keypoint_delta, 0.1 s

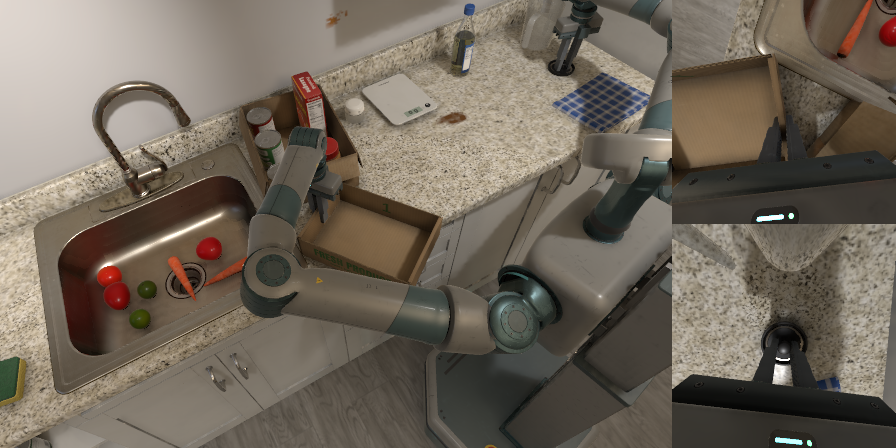R 690 945 1306, 0 100 0, 99 0 17, 22. L -116 920 700, 0 100 0, -88 0 48, 9. Base. Camera 1113, -7 81 59, 100 8 0

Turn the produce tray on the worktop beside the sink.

R500501500522500504479500496 L501499497505499497497499503 B500500500
